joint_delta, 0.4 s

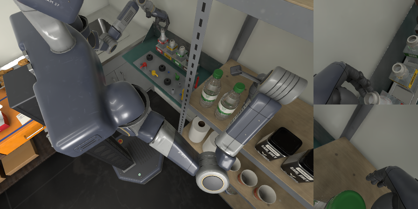R joints 63 69 -42 94 70 -99 -7, 493 -356 1230, 0 0 -100, 94 34 0, 96, tips 15 -12 123, 21 106 124, 4 106 125, -13 107 122, -28 104 102. L joints 49 50 -39 80 49 -82 -24, 585 337 1088, 5 0 -100, -92 38 -5, 18, tips 15 -27 124, 24 -60 126, 6 -61 125, -11 -43 56, -22 -42 51. Torso joints 716. Base. Camera 59 -432 1744, 23 43 -87, 82 -57 -7

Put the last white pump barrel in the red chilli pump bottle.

L508491485497502516496485t503488497i498511497m500502499r500500500l500500500 B500500500
